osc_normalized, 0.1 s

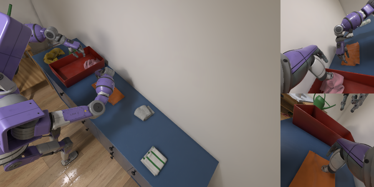R 577 4 43, 0 4 -100, 10 99 4, 22, tips 15 21 124, 15 73 125, 6 44 74, -10 40 66. L 550 172 203, 20 -24 -95, -61 73 -31, 25, tips 15 -19 124, 15 -75 125, 6 -43 74, -10 -40 66. Base. Camera 180 -614 1000, 49 26 -83, 67 -73 16

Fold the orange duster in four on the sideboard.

[0.004, 0.017, -0.029, -0.006, 0.001, 0.036, 0.54, 0.000, 0.000, 0.000, 0.000, 0.000, 0.000, 0.000, 0.000, 0.000, 0.000, 0.000, 0.000, 0.000, 0.000, 0.000, 0.000, 0.000, 0.000, 0.48, 0.000, 0.000, 0.000, 0.000, 0.000, 0.000, 0.000, 0.000, 0.000, 0.000, 0.000, 0.000, 0.000, 0.000, 0.000]
